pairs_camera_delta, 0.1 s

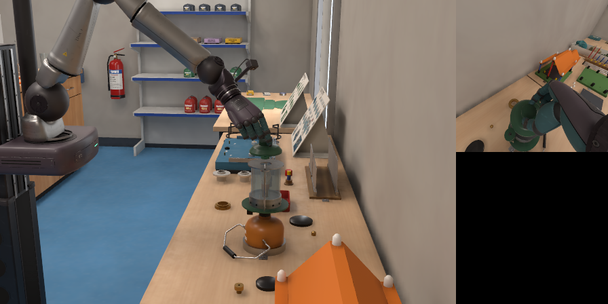R 98 -31 1336, 45 81 39, 34 25 -91, 19, tips 16 21 125, 16 65 126, 7 45 63, -11 43 56, -22 42 51. Base. Camera 632, 0 -96 -27

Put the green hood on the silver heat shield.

position x=+2 y=+9 z=+2 rotation rx=+0.0 ry=+0.0 rz=-0.2 grip=-15 thumb thumb_x=+2 thumb_y=+23 thumb_z=-6 index index_x=+3 index_y=-23 index_z=-8 middle middle_x=+0 middle_y=+0 middle_z=+1 ring ring_x=+0 ring_y=+0 ring_z=+0 little little_x=+1 little_y=+0 little_z=+0 | base forward=+0 left=+0 turn_left=+0.0
